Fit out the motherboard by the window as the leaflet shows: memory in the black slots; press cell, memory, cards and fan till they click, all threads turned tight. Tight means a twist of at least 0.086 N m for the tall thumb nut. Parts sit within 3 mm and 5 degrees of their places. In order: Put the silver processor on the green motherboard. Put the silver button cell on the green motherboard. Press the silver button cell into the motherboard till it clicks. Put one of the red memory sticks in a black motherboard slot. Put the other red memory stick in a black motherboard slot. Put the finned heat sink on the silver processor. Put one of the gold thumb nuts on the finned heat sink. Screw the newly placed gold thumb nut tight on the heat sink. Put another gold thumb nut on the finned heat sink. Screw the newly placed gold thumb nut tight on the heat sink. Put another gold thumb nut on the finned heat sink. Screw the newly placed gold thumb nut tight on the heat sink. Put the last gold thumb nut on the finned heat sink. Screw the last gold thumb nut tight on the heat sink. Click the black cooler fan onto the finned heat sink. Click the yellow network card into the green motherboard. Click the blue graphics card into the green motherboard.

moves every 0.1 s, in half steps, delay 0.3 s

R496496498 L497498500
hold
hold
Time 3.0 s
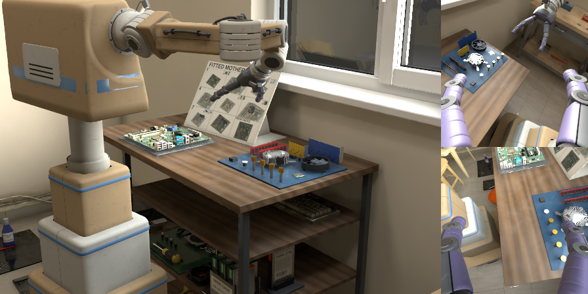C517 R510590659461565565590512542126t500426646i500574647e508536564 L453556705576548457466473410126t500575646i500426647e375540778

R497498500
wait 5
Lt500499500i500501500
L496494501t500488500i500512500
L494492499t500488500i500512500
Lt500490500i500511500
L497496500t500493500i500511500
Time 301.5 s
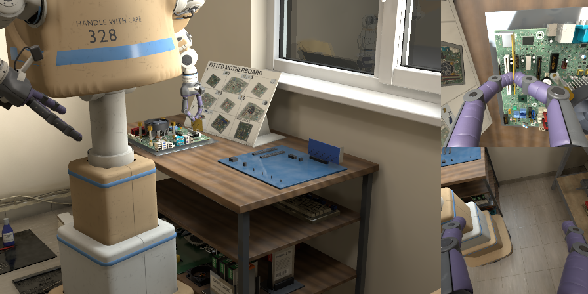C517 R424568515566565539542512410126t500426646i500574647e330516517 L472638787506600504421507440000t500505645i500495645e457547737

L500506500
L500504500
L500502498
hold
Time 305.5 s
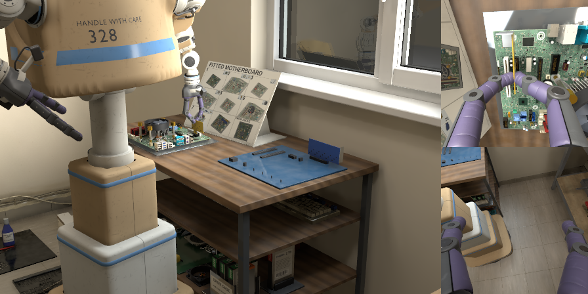C517 R424568516565565539542512410126t500426646i500574647e330516517 L473640787504600502420505440000t500505645i500495645e463546739

L498502498
L498502498
L498502498
L498502496
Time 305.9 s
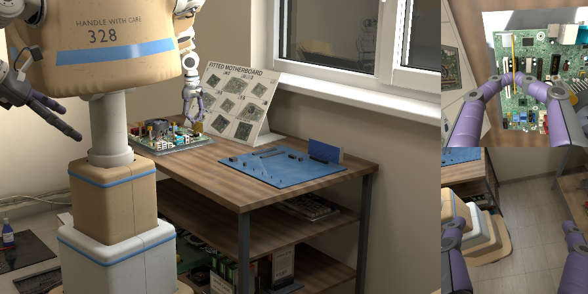C517 R424568515566565539542512410126t500426646i500574647e330516517 L473640787504600502420505440000t500505645i500495645e463546739

hold
hold
L502502500
L502502502
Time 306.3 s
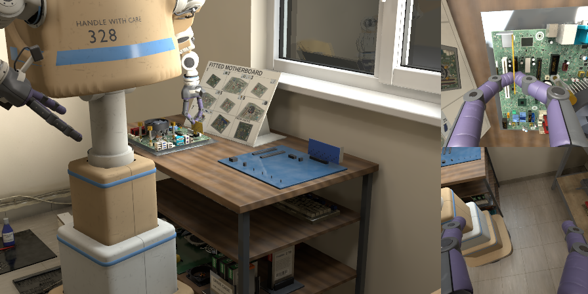C517 R424568515566565539542512410126t500426646i500574647e330516517 L472640787505600502420505440000t500505645i500495645e462547739

L502504502
L502506500
L502508500
L500510500
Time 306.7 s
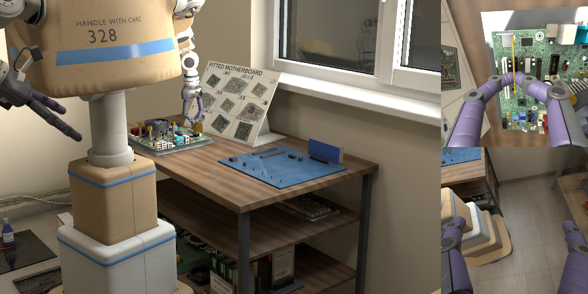C517 R424568515566565539542512410126t500426646i500574647e330516517 L473640787505600502420505440000t500505645i500495645e463546739

hold
hold
hold
L502502500
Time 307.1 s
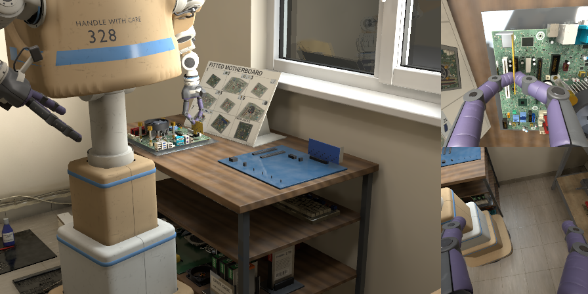C517 R424568515566565539542512410126t500426646i500574647e330516517 L473640787505600502420505440000t500505645i500495645e465546739

L502494500
L500486500
L500480498
L500484498
